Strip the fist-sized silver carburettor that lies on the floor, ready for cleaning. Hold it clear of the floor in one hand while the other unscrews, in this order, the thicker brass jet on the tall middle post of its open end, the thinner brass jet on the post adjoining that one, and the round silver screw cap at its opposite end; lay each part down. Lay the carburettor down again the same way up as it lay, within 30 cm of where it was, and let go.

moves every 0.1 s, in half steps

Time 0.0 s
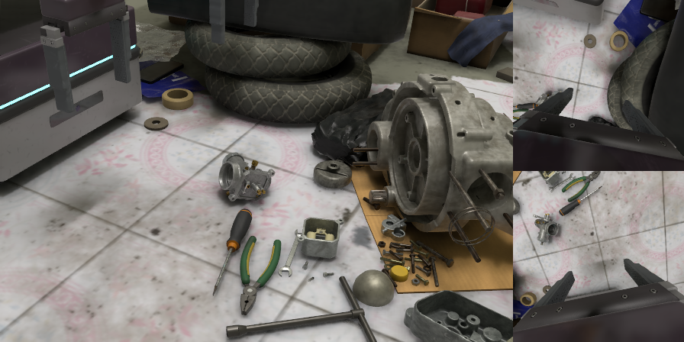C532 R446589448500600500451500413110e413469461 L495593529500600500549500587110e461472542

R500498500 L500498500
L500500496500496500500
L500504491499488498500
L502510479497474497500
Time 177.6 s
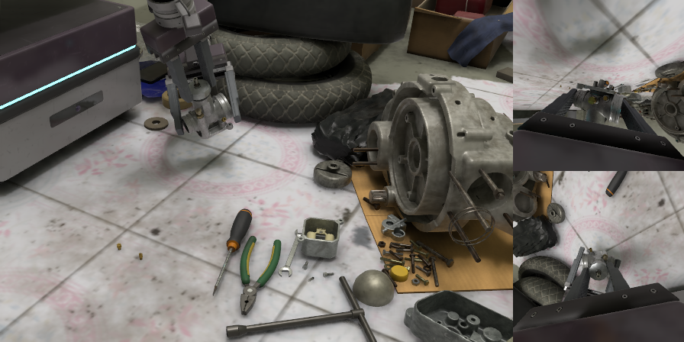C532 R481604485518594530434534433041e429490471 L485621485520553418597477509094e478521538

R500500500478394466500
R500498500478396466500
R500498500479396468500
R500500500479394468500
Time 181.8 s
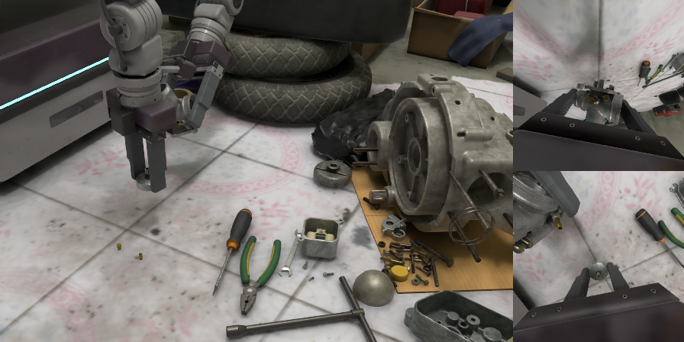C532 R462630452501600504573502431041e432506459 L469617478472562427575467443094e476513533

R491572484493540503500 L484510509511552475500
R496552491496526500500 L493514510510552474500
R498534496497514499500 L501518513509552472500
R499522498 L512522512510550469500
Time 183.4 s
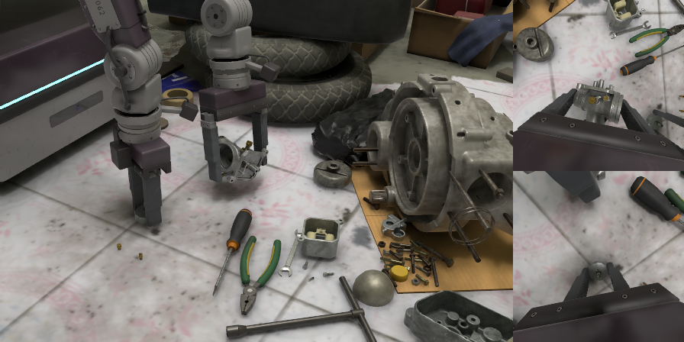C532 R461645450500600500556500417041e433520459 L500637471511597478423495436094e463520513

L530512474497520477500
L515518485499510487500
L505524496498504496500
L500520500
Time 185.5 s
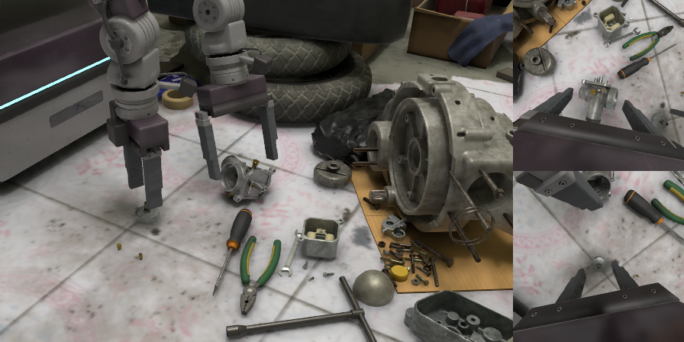C532 R461633450501600500556499417059e432508459 L501632471518595476419500442110e462515512

R500430500 L490432511
R500444500 L491434509
R500462500 L492450508
R498480501 L495468504502500499500
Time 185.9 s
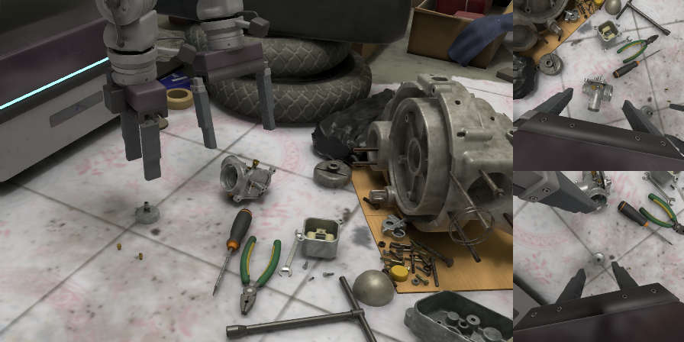C532 R461621450501600500556500417059e430498459 L499619473518595476419500442110e461501514

R500492500 L497486503
L498494501
hold
L500498500
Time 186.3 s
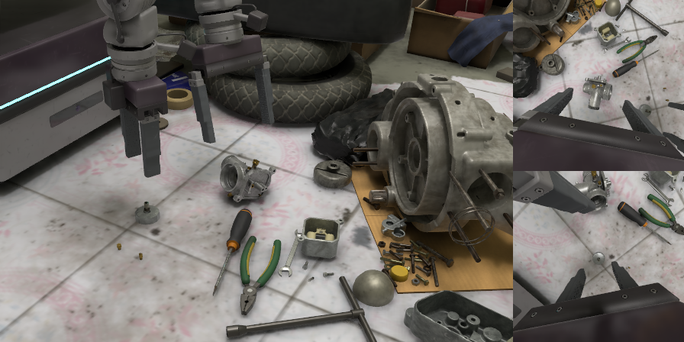C532 R461620450500600500556500417059e430497460 L499617473518595476419501442110e460499514

hold
hold
hold
hold
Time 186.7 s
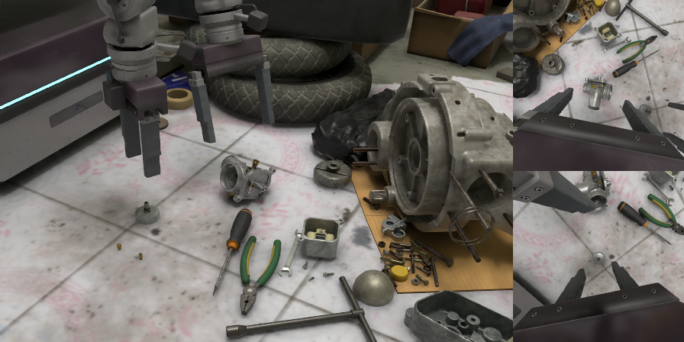C532 R461620450500600500556500417059e430497460 L499617473518596476419501442110e460499514

hold
hold
hold
hold
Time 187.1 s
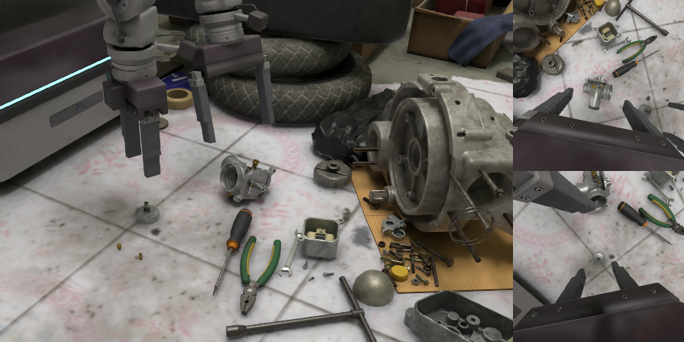C532 R461620450500600500556500417059e430497460 L499617473518596477419501442110e460499514

done
